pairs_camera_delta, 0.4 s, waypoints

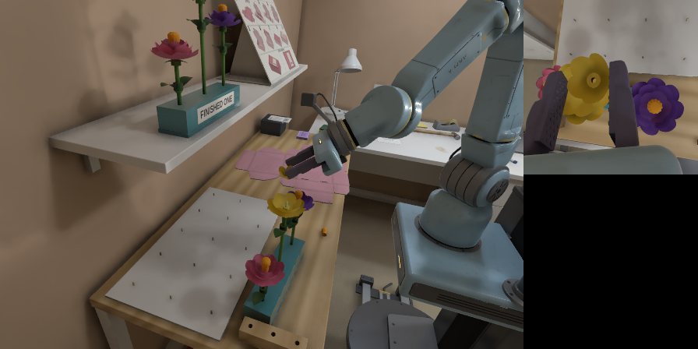R 61 -23 548, -84 44 33, 10 -48 87, 35. Base. Camera 535, 6 -87 -50

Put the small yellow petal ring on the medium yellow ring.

position x=-1 y=+31 z=-17 rotation rx=+0.0 ry=-0.1 rz=+1.5 grip=-1 | base forward=+0 left=+0 turn_left=+0.0
